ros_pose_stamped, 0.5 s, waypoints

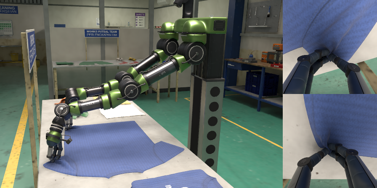R 758 -118 819, 9 6 -99, -31 95 3, 0, tips 0 -9 145, 12 4 146, -12 3 147. L 793 308 818, 10 -8 -99, 41 91 -3, 0, tips 0 5 145, 12 -9 145, -12 -7 148. Base. Camera 609 1565 1441, -19 -95 -23, -98 19 1
right_pose: {position: {x: 0.7580, y: -0.1184, z: 0.8188}, orientation: {x: -0.155, y: 0.986, z: 0.021, w: 0.050}}
right_gripper: {position: 0.0000}
right_thumb: {thumb_x: 0.0000, thumb_y: -0.0094, thumb_z: 0.1453}
right_index: {index_x: 0.0115, index_y: 0.0040, index_z: 0.1463}
right_middle: {middle_x: -0.0115, middle_y: 0.0033, middle_z: 0.1471}
left_pose: {position: {x: 0.7929, y: 0.3075, z: 0.8176}, orientation: {x: 0.208, y: 0.976, z: -0.028, w: 0.059}}
left_gripper: {position: 0.0000}
left_thumb: {thumb_x: 0.0000, thumb_y: 0.0049, thumb_z: 0.1447}
left_index: {index_x: 0.0115, index_y: -0.0092, index_z: 0.1448}
left_middle: {middle_x: -0.0115, middle_y: -0.0075, middle_z: 0.1476}
base: {forward: 0.0000, left: 0.0000, turn_left: 0.000}

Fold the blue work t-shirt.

right_pose: {position: {x: 0.7556, y: -0.1191, z: 0.8226}, orientation: {x: -0.150, y: 0.987, z: 0.019, w: 0.054}}
right_thumb: {thumb_x: 0.0000, thumb_y: 0.0176, thumb_z: 0.1296}
right_index: {index_x: 0.0115, index_y: -0.0158, index_z: 0.1357}
right_middle: {middle_x: -0.0115, middle_y: -0.0177, middle_z: 0.1352}
left_pose: {position: {x: 0.7876, y: 0.3067, z: 0.8289}, orientation: {x: 0.194, y: 0.978, z: -0.027, w: 0.065}}
left_thumb: {thumb_x: 0.0000, thumb_y: -0.0196, thumb_z: 0.1295}
left_index: {index_x: 0.0115, index_y: 0.0058, index_z: 0.1380}
left_middle: {middle_x: -0.0115, middle_y: 0.0150, middle_z: 0.1357}
base: {forward: 0.0001, left: -0.0001, turn_left: 0.000}
